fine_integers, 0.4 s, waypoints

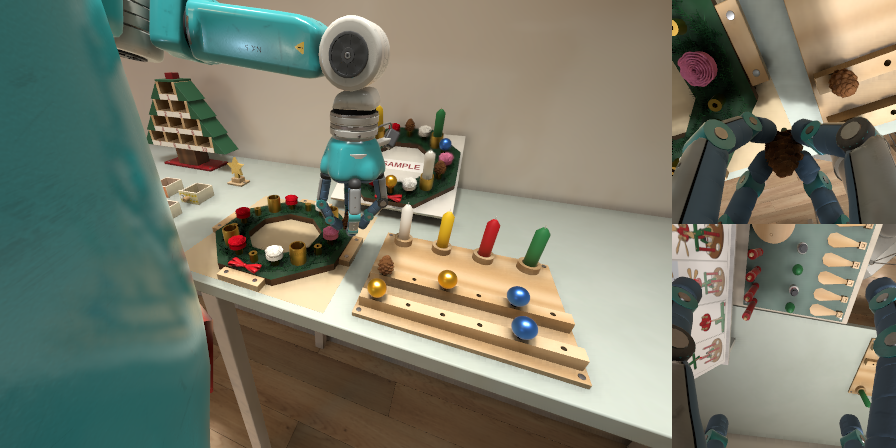R 521 -255 407, 0 0 -100, 0 100 0, 126, tips 0 -73 123, 72 0 123, 0 72 123, -72 0 123. L 345 369 98, 0 0 -100, 86 -52 0, 20, tips 0 16 122, 16 0 123, 0 -17 123, -17 0 123. Base. Head 57 31. Camera 126 75 314, 47 72 -51, 83 -55 0
52051,-25507,40666,5,-31405,-10,12610,0,-7263,12318,7240,0,12327,0,7240,12327,-7239,0,12327,34476,36851,9796,-27328,-15450,40,1961,0,1615,12232,1611,0,12264,0,-1685,12294,-1690,0,12273,0,0,0,9881,5395

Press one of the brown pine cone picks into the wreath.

52067,-25532,40652,6,-31417,-7,12610,0,-7253,12323,7235,0,12329,0,7235,12329,-7235,0,12329,32588,43629,9600,-27558,-14848,-11,517,0,453,11641,-163,0,11295,0,123,11382,99,0,11296,0,1,4,9871,5396
